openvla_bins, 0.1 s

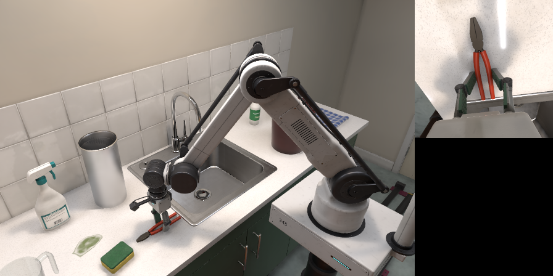R -173 331 1176, 1 85 53, -67 -39 63, 38. Camera 922, 0 -84 -54

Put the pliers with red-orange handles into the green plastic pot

128 127 127 128 129 130 1
